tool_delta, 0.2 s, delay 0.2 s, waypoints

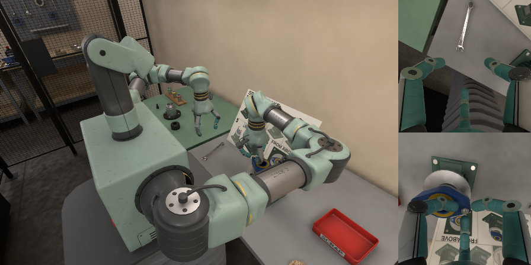R 159 599 663, 0 100 0, -16 0 99, 26, tips 0 -21 132, 18 11 133, -18 11 133. L -32 559 849, 0 100 0, 100 0 6, 81, tips 0 49 147, 42 -24 147, -42 -24 147. Base. Camera 758, -6 57 82, 99 10 0

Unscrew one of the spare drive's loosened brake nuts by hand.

R500500500500500499490t500505501i496497500m505497500 L501500500499500499501t500500500i500500500m500500500 B501500500
